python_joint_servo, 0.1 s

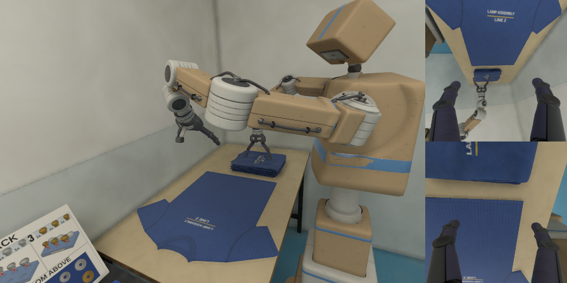R joints 100 29 -129 81 -57 13 -38, 446 -310 171, 0 0 -100, -100 -1 0, 126, tips 0 -75 146, 0 74 147. L joints 110 44 -90 77 -72 35 -38, 493 224 447, 17 -62 -76, 98 16 9, 126, tips 0 75 146, 0 -74 147. Torso joints 615. Base. Camera 54 862 692, 49 -82 -31, -87 -49 -9
right.servo_j([1.739, 0.506, -2.246, 1.409, -0.999, 0.233, -0.660])
right.gripper.move(0.126)
right.move_thumb(0.000, -0.075, 0.146)
right.move_index(0.000, 0.074, 0.147)
left.servo_j([1.917, 0.776, -1.572, 1.338, -1.255, 0.616, -0.664])
left.gripper.move(0.126)
left.move_thumb(0.000, 0.075, 0.146)
left.move_index(0.000, -0.074, 0.147)
torso.move(0.615)
base.move(0.000, 0.000, 0.000)

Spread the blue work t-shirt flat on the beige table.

right.servo_j([1.738, 0.506, -2.246, 1.408, -0.998, 0.233, -0.660])
right.move_thumb(0.000, -0.074, 0.146)
left.servo_j([1.876, 0.722, -1.729, 1.367, -1.202, 0.529, -0.657])
torso.move(0.616)
